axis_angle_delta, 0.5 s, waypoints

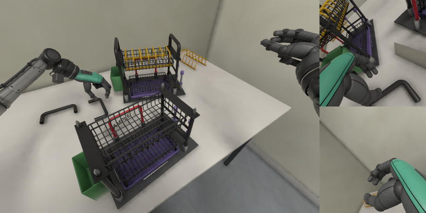R 536 -293 362, 88 48 -6, 48 -86 17, 25, tips 15 27 124, 23 67 125, 6 67 125, -10 40 66, -22 39 59. L 634 268 87, -1 -4 -100, -44 89 -3, 31, tips 15 -24 124, 24 -70 126, 6 -70 126, -9 -40 66, -21 -39 59. Base. Head 0 34. Camera 167 0 486, 71 0 -71, 0 -100 0

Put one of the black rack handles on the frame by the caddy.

right position: 0.0 0.0 0.0; gripper: 2.5; thumb: 0.0 0.0 0.0; index: 0.0 -0.1 0.0; middle: 0.0 0.0 0.0; ring: 0.0 0.0 0.0; little: 0.0 0.0 0.0
left position: 1.6 1.7 -1.4; rotation: 0.52 -0.04 0.85 6.2; gripper: 3.1; thumb: 0.0 0.0 0.0; index: 0.0 0.0 0.0; middle: 0.0 0.0 0.0; ring: 0.0 0.0 0.0; little: 0.0 0.0 0.0
base: 0.0 0.0 0.0
head: -0.1 0.0
